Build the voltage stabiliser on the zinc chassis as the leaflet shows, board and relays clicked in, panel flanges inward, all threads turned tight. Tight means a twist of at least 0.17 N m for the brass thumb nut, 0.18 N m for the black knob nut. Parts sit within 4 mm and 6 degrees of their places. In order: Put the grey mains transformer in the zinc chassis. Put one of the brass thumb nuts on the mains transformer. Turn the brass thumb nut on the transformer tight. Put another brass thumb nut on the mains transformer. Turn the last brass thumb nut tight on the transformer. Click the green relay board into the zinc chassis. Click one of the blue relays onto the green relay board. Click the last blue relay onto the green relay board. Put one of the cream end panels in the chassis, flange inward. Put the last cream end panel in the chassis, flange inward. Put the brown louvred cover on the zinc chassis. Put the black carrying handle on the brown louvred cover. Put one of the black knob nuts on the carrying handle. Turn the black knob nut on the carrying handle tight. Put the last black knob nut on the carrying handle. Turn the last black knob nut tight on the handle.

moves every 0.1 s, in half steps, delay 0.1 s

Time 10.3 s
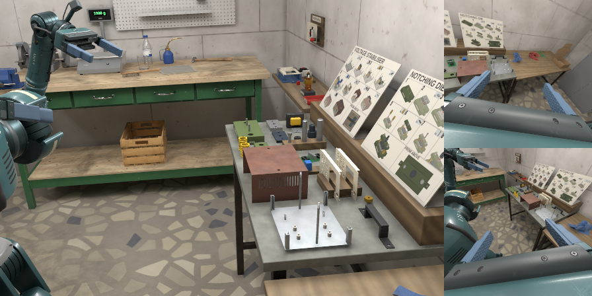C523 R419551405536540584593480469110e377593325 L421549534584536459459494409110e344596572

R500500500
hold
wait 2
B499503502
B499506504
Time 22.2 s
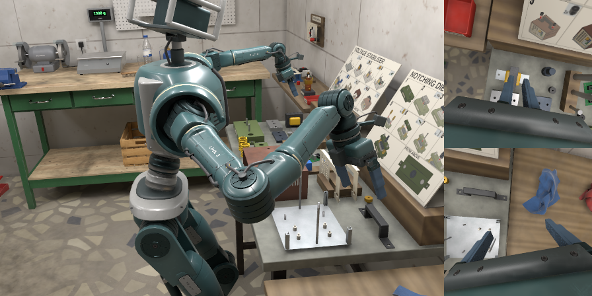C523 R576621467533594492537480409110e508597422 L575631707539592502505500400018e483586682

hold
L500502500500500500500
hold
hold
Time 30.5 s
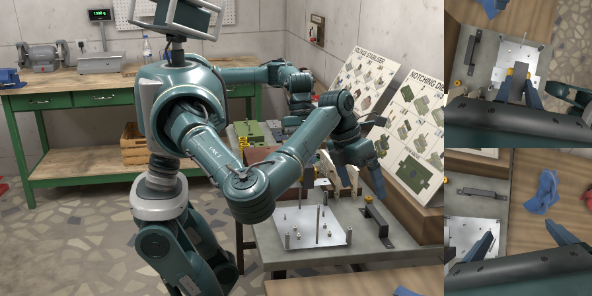C523 R576621467533594492537480409110e508597422 L552627512503592461400500491028e545585609

L497550501498500499500
L498550504
L499542502
L499532502
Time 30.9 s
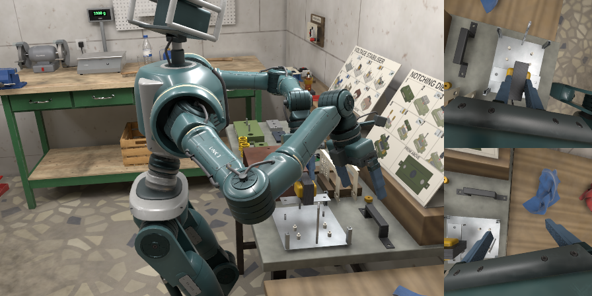C523 R576621467533594492537480409110e508597422 L552639512504592460400500491028e544592609

L497516501
L497504501
L500496500
hold
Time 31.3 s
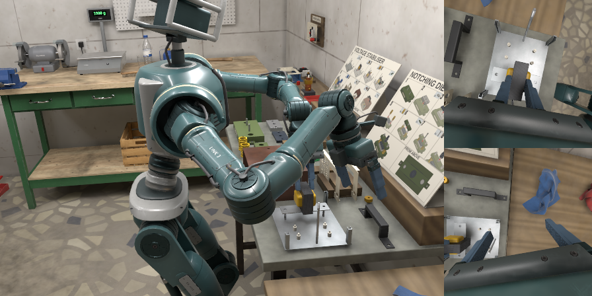C523 R576621467533594492537480409110e508597422 L552645512504592460400500491028e544595609

L499492502
hold
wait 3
L499494502
L499498502
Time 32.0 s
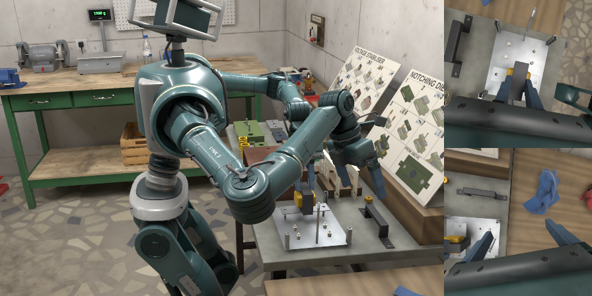C523 R576621467533594492537480409110e508597422 L552645512504592460400500491028e544595609

L499500502
L499502502
L499502502
L499504502
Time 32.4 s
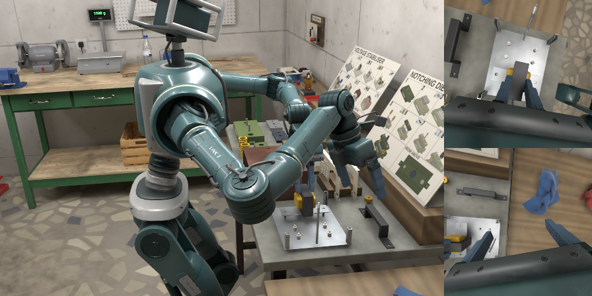C523 R576621467533594492537480409110e508597422 L552647512504592460400500491028e544596609

L499502502
L497502501
L498502499
L498504499
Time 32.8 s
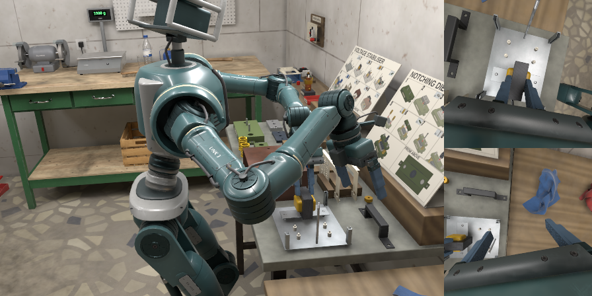C523 R576621467533594492537480409110e508597422 L552650512504592460400500491028e544597609

L499502502
L499502502
L499502502
L499502502
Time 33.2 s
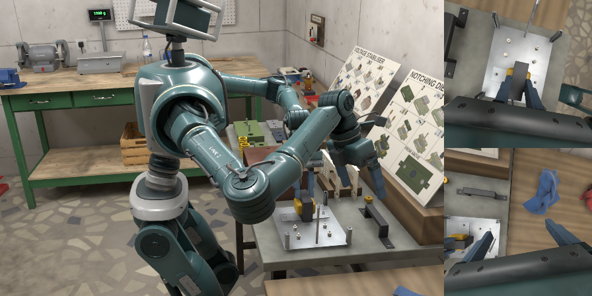C523 R576621467533594492537480409110e508597422 L552652512504592460400500491028e544598609

L498502499
L499500502
L497500501
L499502502
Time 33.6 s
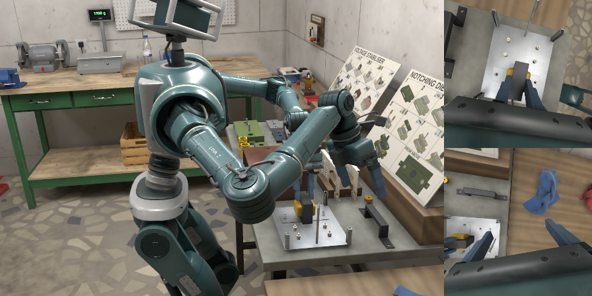C523 R576621467533594492537480409110e508597422 L552653512504592460400500491028e543599609

L499492502
hold
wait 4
R505500512499486502460 L499500497500500500516
R511504526498470504460 L499498497
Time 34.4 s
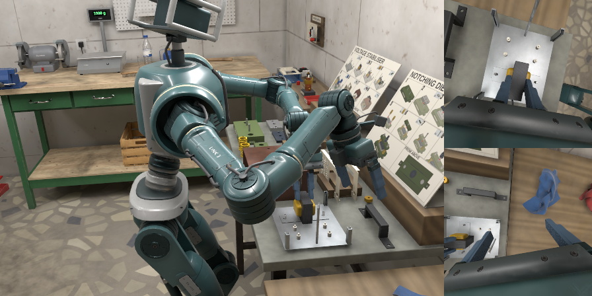C523 R576621467533594492538480410108e508597422 L552653512504592461400500491028e543599609

R522508545496448507460 L500490500
R531510558495428509460 L501478503
R533512566496416512460 L500450504
R533512571495412513460 L501424512500498500500
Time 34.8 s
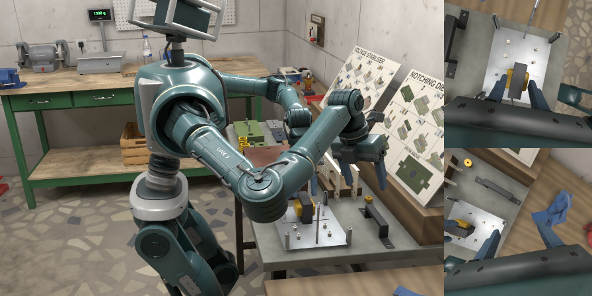C523 R582623478529596504573481435072e515600426 L552649512504592460400500491044e544598609

R535512572494410512468 L503416533501492498500
R535512572493408510500 L508422556504484497500
R534512569492408507500 L509444583505476498500
R533512566490408506500e556478558 L512468605505472498500
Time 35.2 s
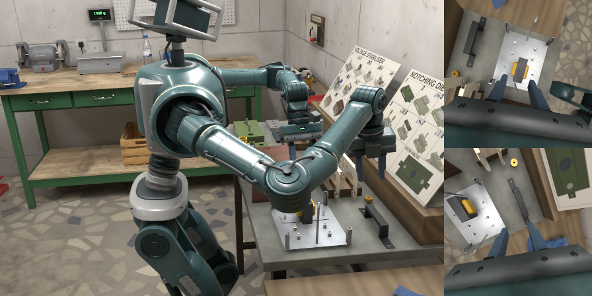C523 R589626493513598514599487497036e528602438 L553632521508592462402501482044e544588615

R536512566489410503500e554472561 L514484617504468497500
R539510565488410501500 L515490620505466496500
R539512565487408498500 L514492622506466496500
R537512564487410498500 L514492622506468496500
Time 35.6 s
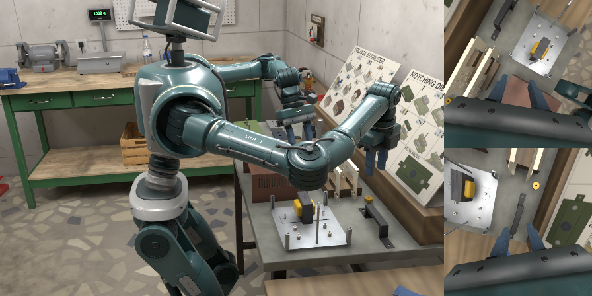C523 R597628508502599510579492561036e541598452 L556628546519593468409505459044e539584636

R536520561487412498500 L514492622506468496500
R536530557488418496500 L514492622508466497500
R529550544492434498500 L513492621507466499500e434488576
R519570530494454499500 L513492621507466499500e429488574
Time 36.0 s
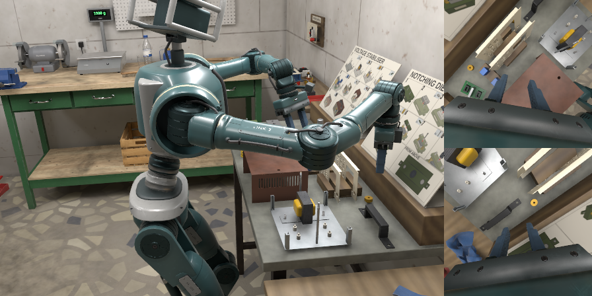C523 R604633519500600503534497594036e549595469 L559626570527593477420509441044e527583655

R508578515496476498500 L513492621507468499500e426494566
R504572506 L513492621507468499500e427498555
R500554500500498500500 L512492623507466499500e425500550
R500530500 L512490623509466500500e429498542
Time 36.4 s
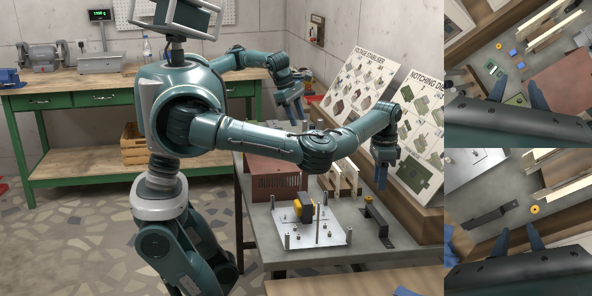C523 R606648524500600500512500599036e549600475 L561625596532594489437512423044e511581670

L512492623509466500500
R500502500 L513492621507466499500
L512492618506468501500
L510492608506470501500
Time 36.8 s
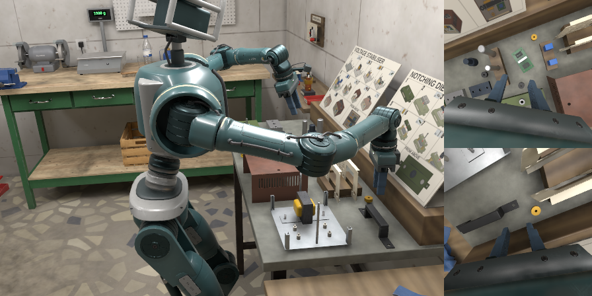C523 R606652524500600500512500599036e549602475 L564623627533594504461517409044e496582678

L507494580505478498500
L505496552504486500500
L502496526
L501498507
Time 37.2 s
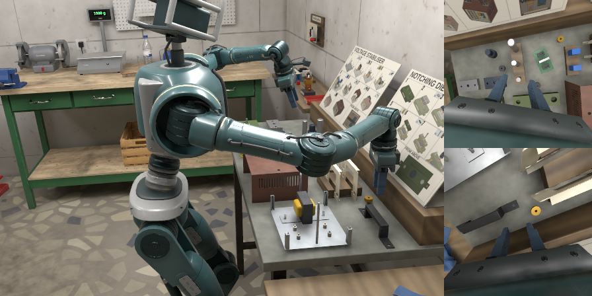C523 R606652524500600500512500599036e549602475 L565621642532594511475520405044e488583680

hold
hold
R499504506
R499508515501498498500
R496512529501496498500
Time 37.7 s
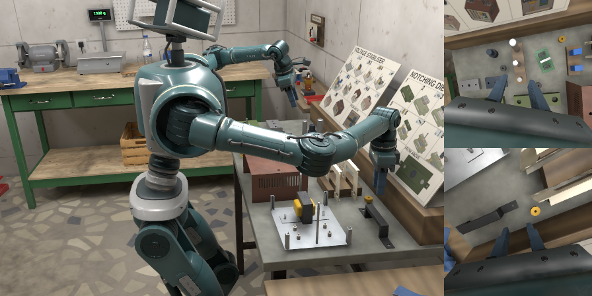C523 R606653524500600500512500599036e549602476 L565621643532594512475520405044e488582680

R495516540500494500500
R493522544
R495526540500496500500
R496532529
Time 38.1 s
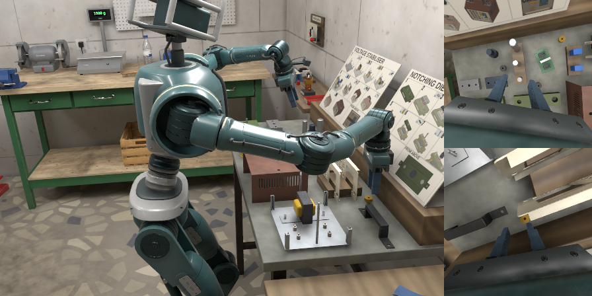C523 R605657533500600500509500600036e549603481 L565621643532594512475520405044e488582680

R497536519500496500500
R500538509
R500534504
R500524500
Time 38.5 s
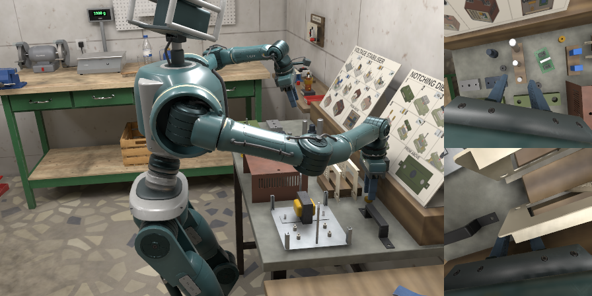C523 R605665536500600500506500600036e549606486 L565621643532594512475520405044e488582680

R500514500
hold
hold
R500500500501500498481
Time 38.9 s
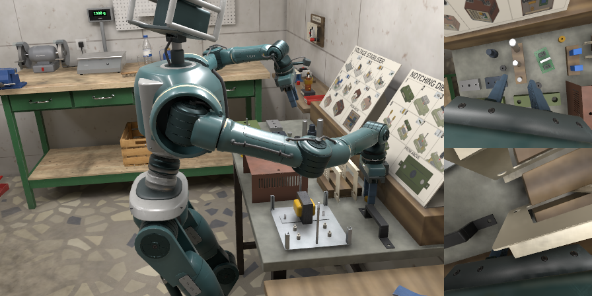C523 R605667536500600500506500600036e549608486 L565621643532594512475520405044e488582680

hold
hold
hold
hold
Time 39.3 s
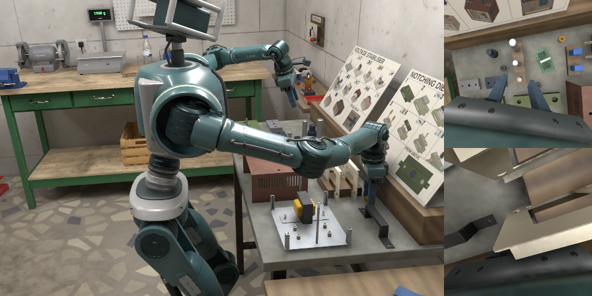C523 R605667537501600500506500600036e549608486 L565621643532594512475520405044e488582680

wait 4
R500500500500500500494
hold
hold
R500482500
